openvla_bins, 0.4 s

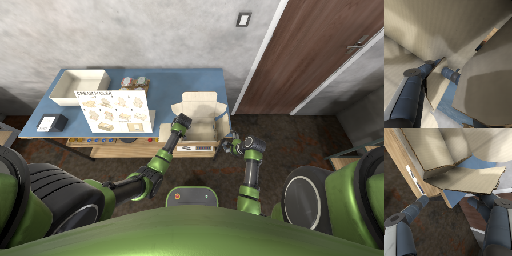R 221 68 887, -21 -33 92, 37 -90 -24, 77, tips 0 -47 145, 12 48 146, -12 46 146. L -49 -3 994, 26 0 96, -87 43 24, 0, tips 0 -3 137, 12 -16 148, -12 -13 148. Base. Head 0 62. Camera 1696, 0 -47 -88

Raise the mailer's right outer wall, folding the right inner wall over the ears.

93 125 127 139 128 149 155 128 128 128 128 126 129 128 128 128 128 128 128 128 128 128 0 128 128 128 128 128 128 128 128 128 128 128 128 128 128
